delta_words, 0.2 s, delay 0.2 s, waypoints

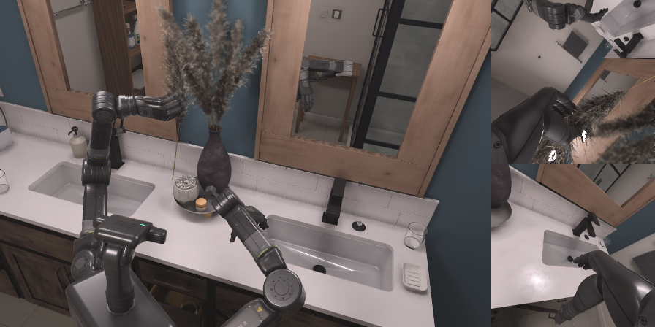R 54 923 893, 0 100 0, 74 0 68, 96, tips 15 -12 123, 21 106 124, 4 106 125, -13 107 122, -28 104 102. L -177 525 1057, 63 -16 76, -77 -22 59, 18, tips 14 -28 124, 21 -61 125, 4 -60 126, -12 -58 122, -28 -57 109. Camera 1182, 3 58 81, 100 -6 0

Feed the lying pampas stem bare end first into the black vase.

R right 1 tipaway 0 L left 19 up 86 away 3 tipaway 7 ccw 6 tipright 15 close 14t499488497i499505498m500503499r500503499l500500500
